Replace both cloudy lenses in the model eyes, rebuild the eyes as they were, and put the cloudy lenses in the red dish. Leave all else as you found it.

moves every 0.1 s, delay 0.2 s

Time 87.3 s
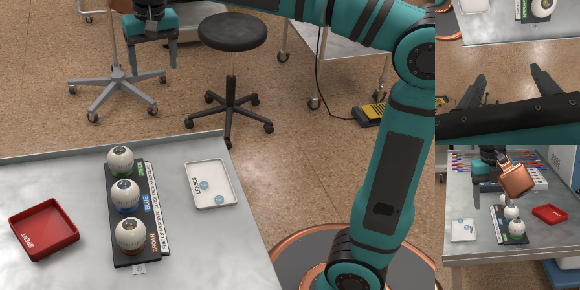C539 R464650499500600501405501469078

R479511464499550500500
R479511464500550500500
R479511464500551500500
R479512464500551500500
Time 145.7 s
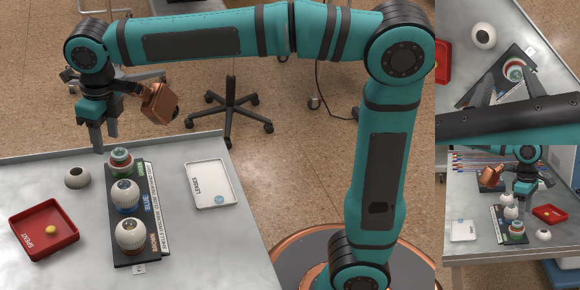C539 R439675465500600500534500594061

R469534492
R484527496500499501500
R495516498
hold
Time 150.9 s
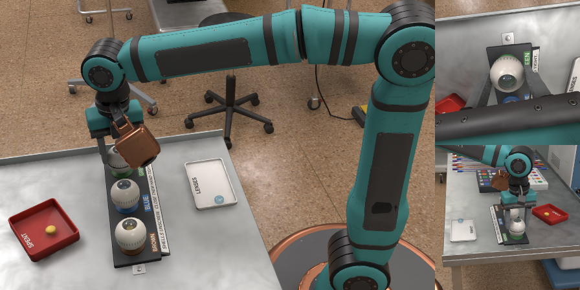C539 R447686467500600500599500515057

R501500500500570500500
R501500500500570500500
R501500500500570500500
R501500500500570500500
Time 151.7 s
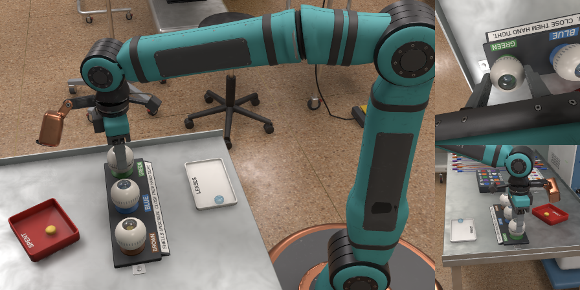C539 R447686467501600500517500401057

R501500500500570500500
R501500500500570500500
R501500500500570500500
R501500500500570500500
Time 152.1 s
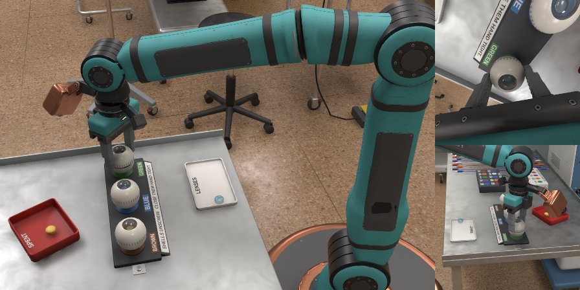C539 R447686467500600500431500427057

R501500500500570500500
R501500500501570500500
R501500499501570500500
R501500499500570500500
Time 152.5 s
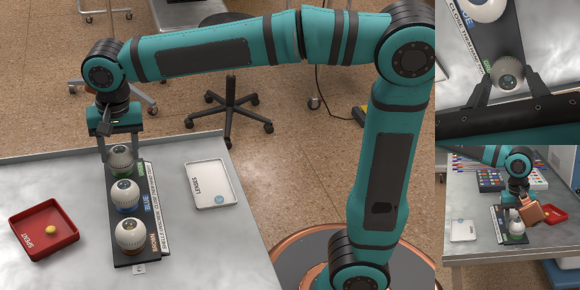C539 R447686467500600499400500501057

R501500499500570500500
R501500500500570500500
R501500500500563500500
R501500500500553500500
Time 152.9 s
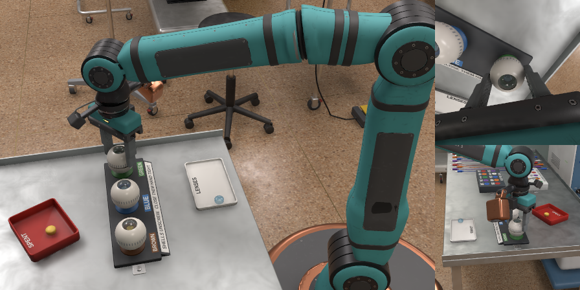C539 R447686467500600500433500575057

R501500500500535500500
hold
hold
hold
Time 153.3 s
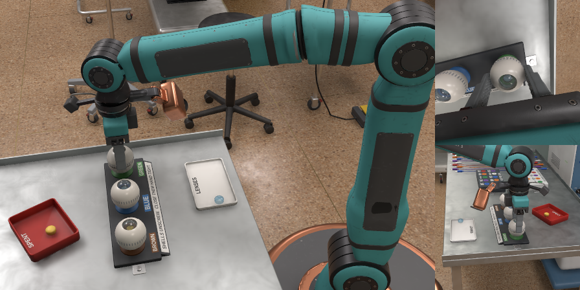C539 R447686467500600500482500598057

hold
R501499500
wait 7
R501499500500500500510
hold
R501498500500498500500
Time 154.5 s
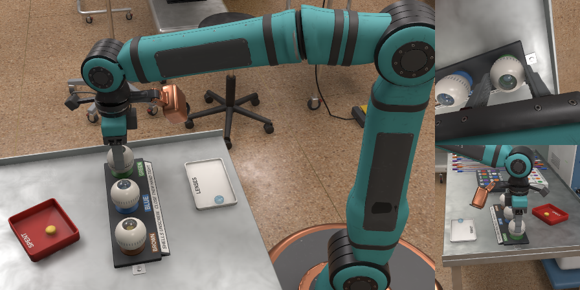C539 R447686467500600500487500599060

R502498499500483500500
R502498499500464500500
R502499499500446500500
R501499500500436501500
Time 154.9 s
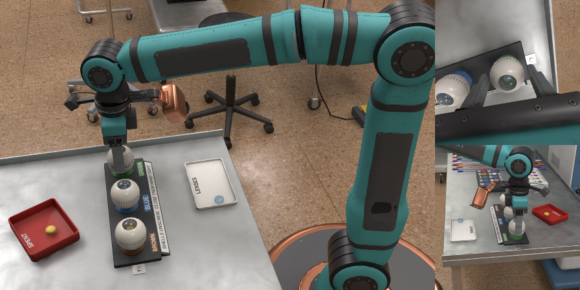C539 R447686467500600500478500597067

R501499500500431501500
R501498500500430501500
R502498500501430500500
R502498500501430500500
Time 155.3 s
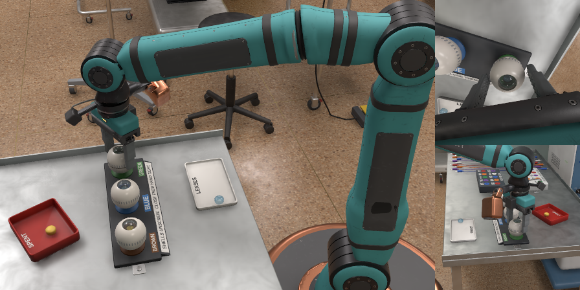C539 R447686467500600499418500557067

R501499500500429501500
R501499499500429501500
R501499500500430501500
R502498499500430500500
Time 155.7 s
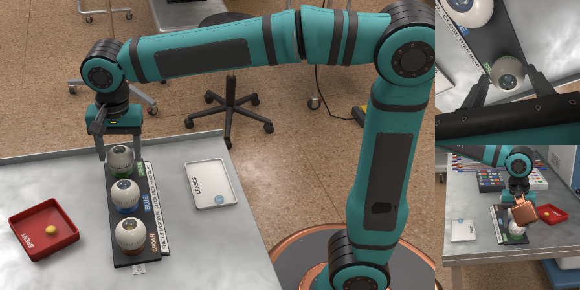C539 R447686467501600500401501487067

R502498500500430500500
R501499500500430500500
R501499500500430501500
R501499500499430500500
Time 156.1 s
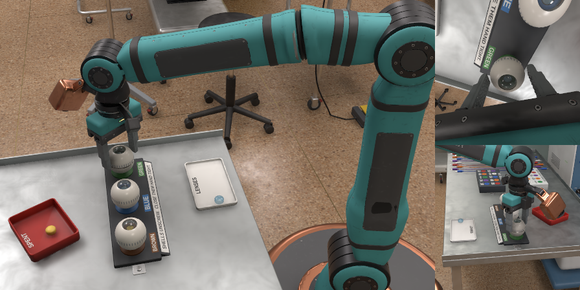C539 R447686467501600500443501418067

R501498500499432500500
R501499500499441500500
R501499500500453500500
R502499500500470500500
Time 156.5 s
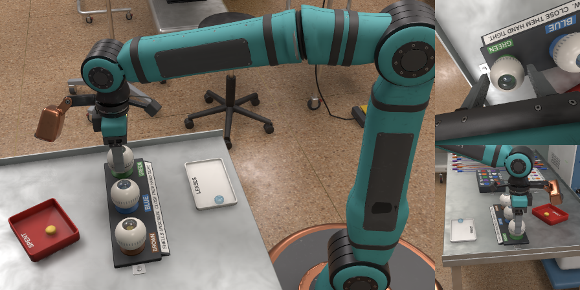C539 R447686467500600500531500405067

R502498500500484500482
hold
hold
hold
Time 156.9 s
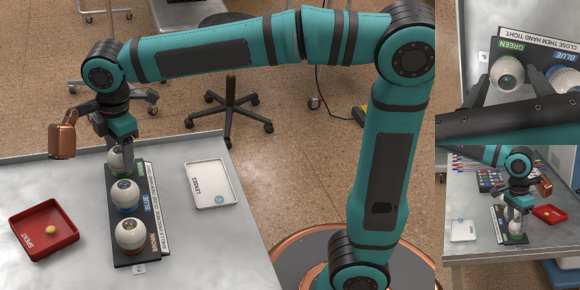C539 R447686467500600500563500422057

R501499499500505500500
R501499499500523500500
R501499499500542500500
R501499500500557500500
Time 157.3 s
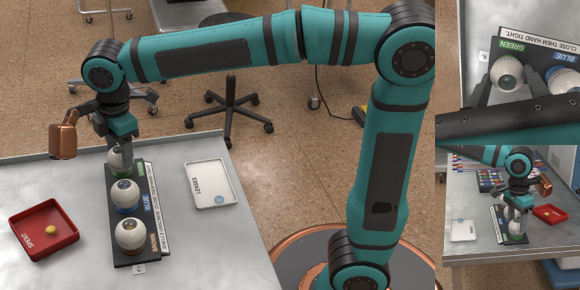C539 R447686467500600500561500420057

R501499500500564501500
R501499500500567501500
R501499500500568500500
R501499500500568500500
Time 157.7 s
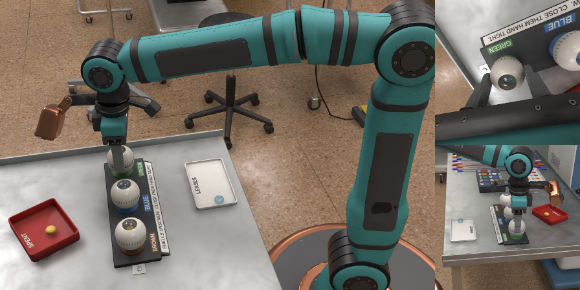C539 R447686467500600500499500400057

R501499500500568500500
R501499500500568500500
R501499500500568500500
R501499500500568500500
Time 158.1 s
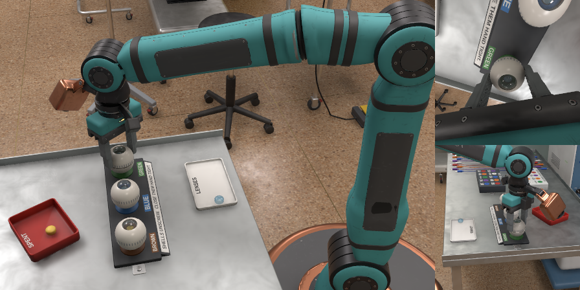C539 R447686467500600500421500439057

R501499500501567500500
R501499500500567500500
R501499500500568500500
R501499500500568500500
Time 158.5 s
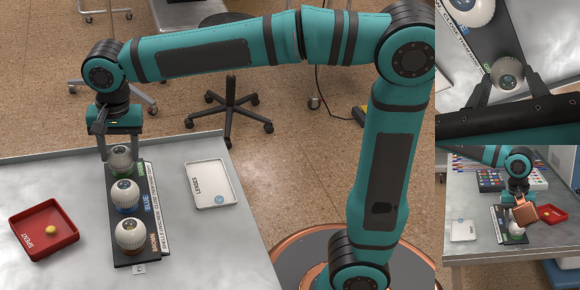C539 R447686467500600500401500515057

R501499500500568500500
R501499500500567500500
R502499500500561500500
R502499500500552500500
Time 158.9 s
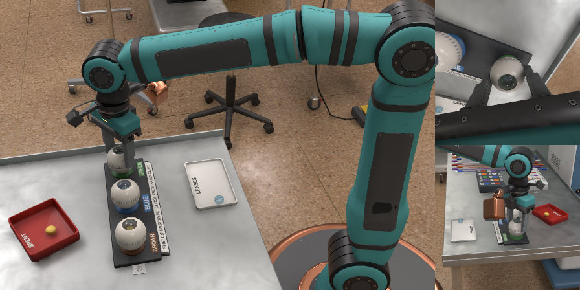C539 R447687467500600500442500582057

R502499500500534500500
R502499500500518500500
hold
hold
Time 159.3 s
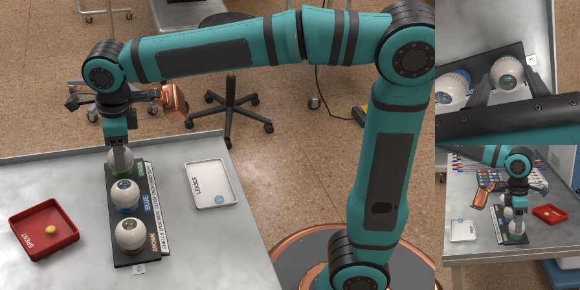C539 R447687467499600500486500599057

hold
R502499500500499499510
R502499500500499499509
hold
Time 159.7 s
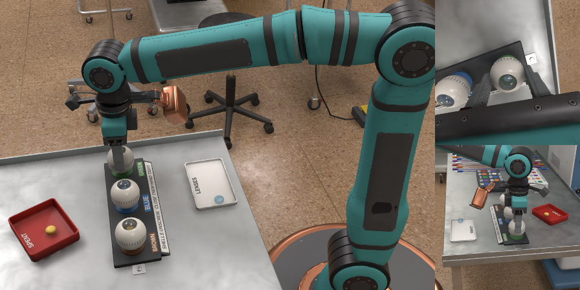C539 R447687467499600500488500599057

hold
R501498499500499501500
R501498499500484501500
R501498499500465500500
R501499500500447500500
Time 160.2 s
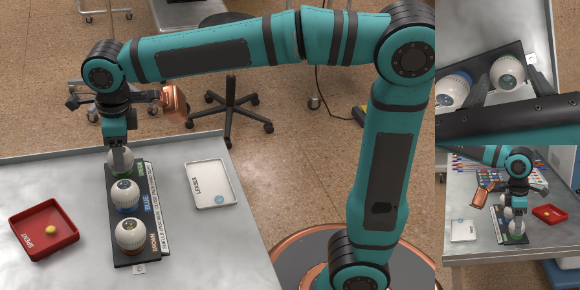C539 R447687467500600500487500599066

R501499500500438500500
R501499500500434501500
R501498500500432501500
R501498500500432501500
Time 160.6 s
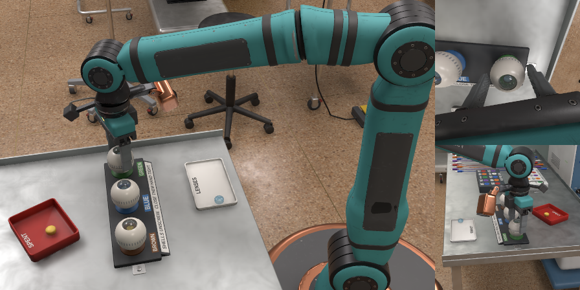C539 R447687467500600500433501574066

R501499500501432500500
R502499500501432500500
R502499499500432501500
R502498500500432501500
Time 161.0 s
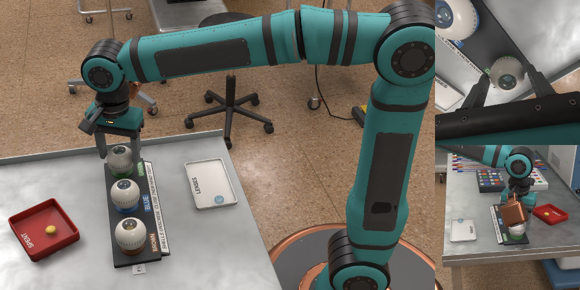C539 R447687467500600500400500503066

R501498500500432501500
R501499500500432501500
R501499500500432500500
R502499500500432500500
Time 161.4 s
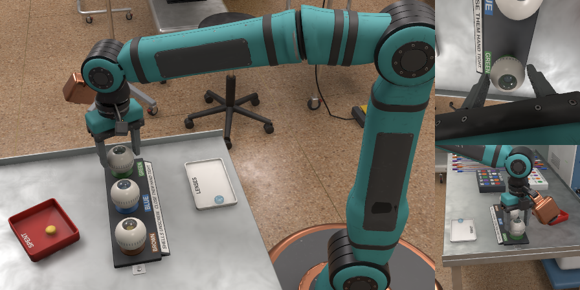C539 R447686467500600500429500429066

R502498500500437500500
R501498499499446500500
R501499500499461500500
R501499500500476500482
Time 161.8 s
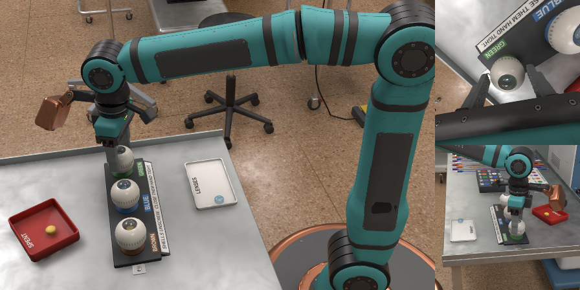C539 R447687467500600500491501400066

R501499500500488500500
hold
hold
hold
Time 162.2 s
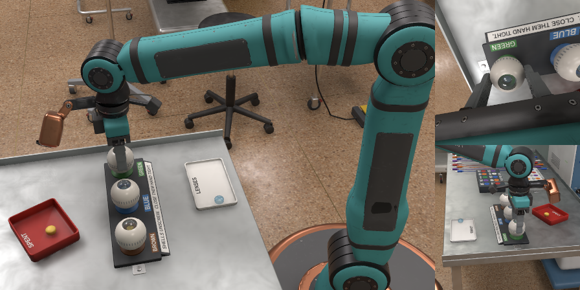C539 R447687467500600500528500404057

R501498500500512501500
R501498500500529501500
R501498500500548500500
R501498500500560500500
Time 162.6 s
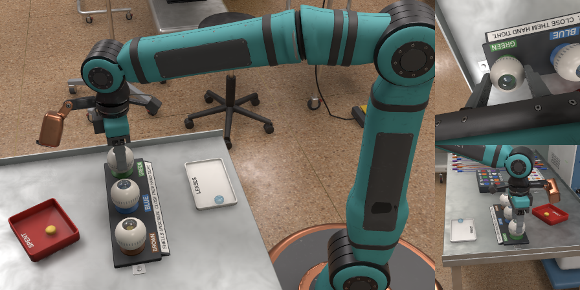C539 R447687467500600500517500401057

R501498500500567500500
R501498500500569500500
R501498500500570500500
R501498500500570500500
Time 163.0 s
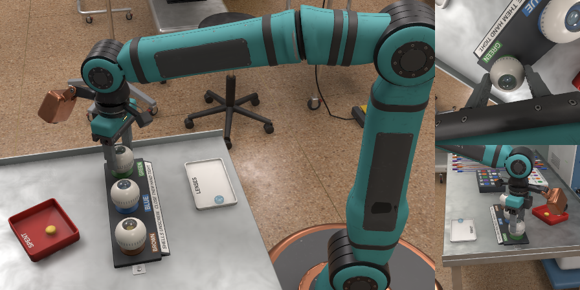C539 R447687467500600500454500411057

R501498500501570500500
R501498500501570500500
R501498500501570500500
R501498500500570500500
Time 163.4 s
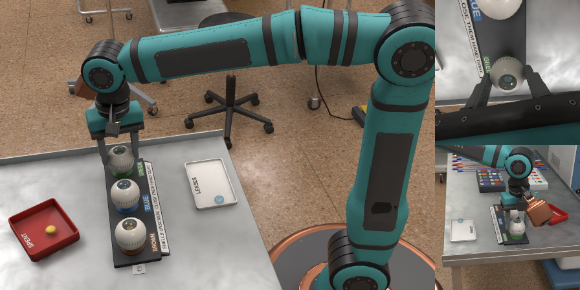C539 R447687467500600500401500484057

R501498500500570500500
R501498500500570500500
R501498500500565500500
R501498500500558500500
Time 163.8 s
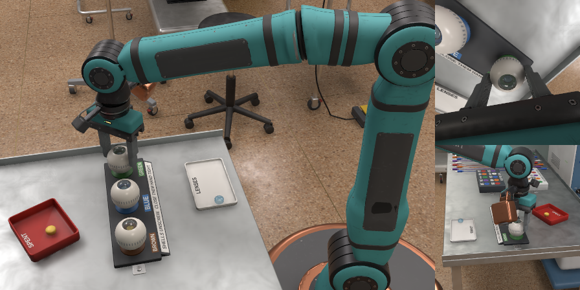C539 R447687467500600500422500562057

R501498500500547500500
R501498500500538500500
R501498500500527500500
R501498500500518500500
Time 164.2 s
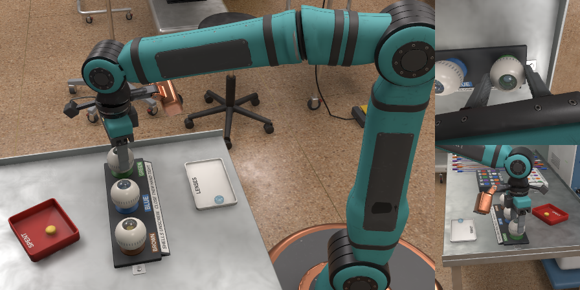C539 R447687467500600500471500596057

R501498500500511500500
hold
R501499500500503500500
hold
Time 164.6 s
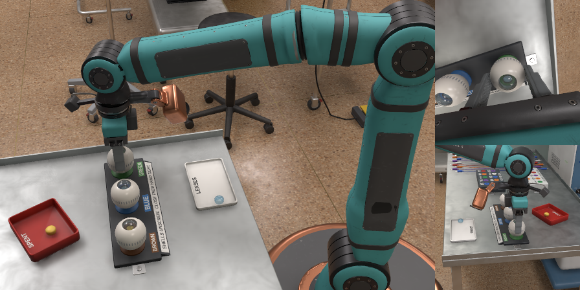C539 R447687467500600500485500599057

hold
R502499500500502500514
hold
hold
hold
